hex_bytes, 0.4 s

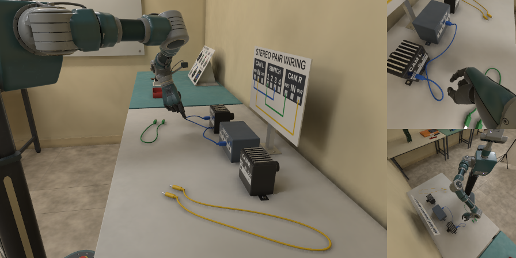R -50 382 1167, 35 83 43, 11 42 -90, 0, tips 18 53 120, 21 86 125, 5 40 64, -10 38 59, -21 38 54. Base. Camera 463, 0 37 93, 100 0 0

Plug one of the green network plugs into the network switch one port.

6DE7BD7317CE71B486FFF800800800800800800800800800800800800800800800800800800
